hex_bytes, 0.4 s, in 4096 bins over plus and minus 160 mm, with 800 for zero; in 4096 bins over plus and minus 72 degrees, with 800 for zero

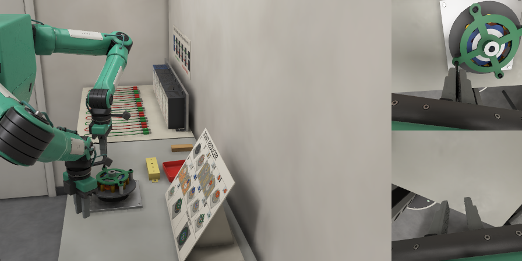R -333 722 1157, -1 100 0, 74 1 -67, 26. L -336 689 1515, 0 100 0, -6 0 -100, 5. Base. Camera 843, 0 37 93, 100 -1 0

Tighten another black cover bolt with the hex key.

800800800800800800C3A7F77F37E58007FB407FF2800800800
